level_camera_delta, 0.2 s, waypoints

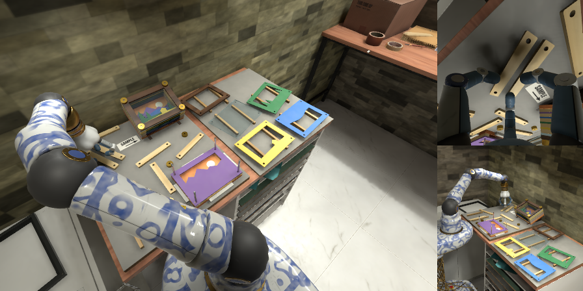R -423 616 467, 6 99 11, 45 -12 89, 37, tips 0 -27 133, 23 13 132, -23 13 132. Base. Camera 663, 0 77 64, 100 0 0

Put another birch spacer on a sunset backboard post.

R501503500500499500501t500500500i500500500m500500500 B500500500
